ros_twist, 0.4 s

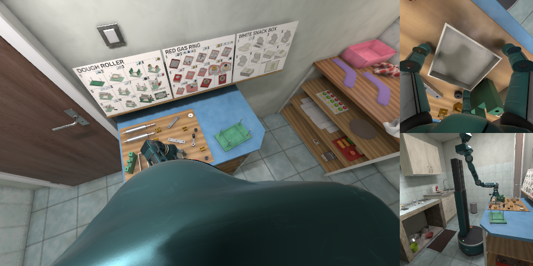R 419 40 32, -1 0 -100, -4 100 0, 146, tips 0 -81 153, 70 41 152, -70 41 152. Base. Camera 92 -22 901, 45 -16 -88, -34 -94 0

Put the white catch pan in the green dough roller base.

twist: {linear: {x: 0.001, y: 0.000, z: -0.002}, angular: {x: 0.00, y: 0.00, z: 0.00}}
gripper: {position: 0.132}
thumb: {thumb_x: 0.000, thumb_y: 0.022, thumb_z: 0.001}
index: {index_x: -0.020, index_y: -0.011, index_z: 0.000}
middle: {middle_x: 0.020, middle_y: -0.011, middle_z: 0.000}
cmd_vel: {linear: {x: 0.000, y: 0.000}, angular: {z: 0.000}}
